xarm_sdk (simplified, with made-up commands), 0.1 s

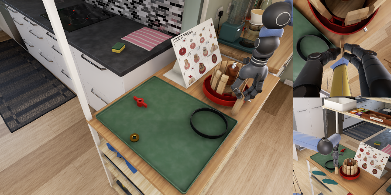R 597 -419 136, -1 0 -100, -52 -86 1, 5, tips 0 -14 176, 15 14 178, -15 13 178. Base. Camera 295 295 736, 61 -38 -69, -53 -85 -1
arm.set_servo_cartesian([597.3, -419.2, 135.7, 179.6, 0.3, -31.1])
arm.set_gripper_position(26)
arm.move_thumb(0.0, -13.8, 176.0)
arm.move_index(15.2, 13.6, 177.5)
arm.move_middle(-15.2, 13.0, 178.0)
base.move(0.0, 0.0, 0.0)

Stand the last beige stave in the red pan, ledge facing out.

arm.set_servo_cartesian([599.1, -418.5, 151.0, 179.6, 0.4, -33.8])
arm.set_gripper_position(0)
arm.move_thumb(0.0, -0.1, 170.3)
arm.move_index(15.2, 2.9, 173.6)
arm.move_middle(-15.2, 1.3, 173.2)
